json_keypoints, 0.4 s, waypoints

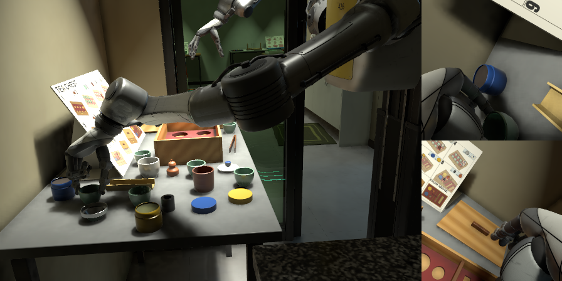R 487 -492 284, 0 0 -100, 100 0 0, 104, tips 9 -10 133, 25 112 135, 7 113 135, -11 113 131. L 784 236 37, 2 35 -94, -97 24 7, 30, tips 13 -18 134, 16 -81 135, 6 -47 79, -11 -43 71. Base. Camera 489 986 372, 0 -95 -30, -100 1 -5
{"right": {"points": [486.9, -491.9, 404.1, 424.8, -491.7, 284.2, 548.5, -491.7, 284.0], "thumb": [8.8, -10.0, 133.1], "index": [24.9, 112.3, 134.9], "middle": [6.5, 112.7, 135.3], "ring": [-11.4, 113.1, 131.3]}, "left": {"points": [782.2, 194.4, 149.5, 759.8, 241.9, 38.8, 808.5, 230.1, 35.2], "thumb": [13.2, -17.6, 134.1], "index": [16.4, -80.8, 135.3], "middle": [6.4, -47.3, 79.2], "ring": [-10.8, -43.4, 70.9]}, "base": [0.0, 0.0, 0.000]}

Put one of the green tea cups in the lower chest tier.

{"right": {"points": [487.1, -491.8, 404.1, 424.9, -491.6, 284.2, 548.6, -491.6, 283.9], "thumb": [8.8, -9.9, 133.1], "index": [24.9, 112.2, 134.9], "ring": [-11.4, 113.0, 131.4]}, "left": {"points": [780.9, 193.9, 161.6, 766.6, 239.4, 50.3, 799.1, 231.6, 47.9], "thumb": [14.2, -32.5, 132.0], "index": [17.4, -67.0, 133.2], "middle": [6.4, -47.4, 73.6], "ring": [-10.8, -43.5, 65.7]}}
